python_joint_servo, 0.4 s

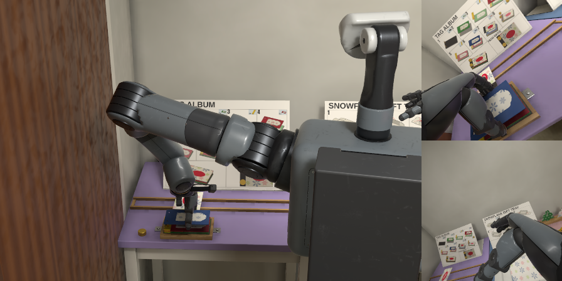R joints 17 45 8 127 -111 69 -113, 490 -92 1213, 12 86 -50, 99 -15 -1, 96, tips 17 -13 122, 29 106 123, 6 107 125, -18 107 121. L joints 45 107 -87 107 -136 15 -112, 425 478 851, 1 2 -100, -98 -21 -2, 75, tips 17 0 124, 28 -91 124, 6 -92 125, -13 -42 57. Torso joints 702. Base. Camera -1015 39 1787, 88 23 -42, 25 -97 -1
right.servo_j([0.303, 0.786, 0.131, 2.223, -1.933, 1.198, -1.965])
right.gripper.move(0.096)
right.move_thumb(0.017, -0.013, 0.122)
right.move_index(0.029, 0.106, 0.123)
right.move_middle(0.006, 0.107, 0.125)
right.move_ring(-0.018, 0.107, 0.121)
left.servo_j([0.779, 1.863, -1.517, 1.863, -2.381, 0.269, -1.957])
left.gripper.move(0.075)
left.move_thumb(0.017, 0.000, 0.124)
left.move_index(0.028, -0.091, 0.124)
left.move_middle(0.006, -0.092, 0.125)
left.move_ring(-0.013, -0.042, 0.057)
torso.move(0.702)
base.move(0.000, 0.000, 0.000)

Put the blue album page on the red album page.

left.servo_j([0.768, 1.844, -1.511, 1.855, -2.420, 0.275, -1.919])
left.gripper.move(0.060)
left.move_thumb(0.018, -0.013, 0.124)
left.move_index(0.027, -0.085, 0.125)
left.move_middle(0.006, -0.086, 0.124)
